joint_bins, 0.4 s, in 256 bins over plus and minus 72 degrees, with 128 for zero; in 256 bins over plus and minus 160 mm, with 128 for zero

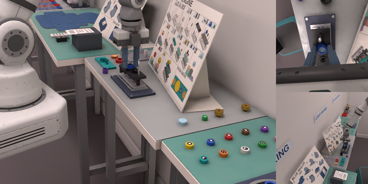R joints -5 23 126 1 31 109, 473 36 75, 0 0 -100, 97 -26 0, 27. Torso joints 471. Base. Camera -191 -827 481, 57 70 -42, 78 -62 2

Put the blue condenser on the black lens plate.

128 128 128 128 128 128 98 128 128 128 128
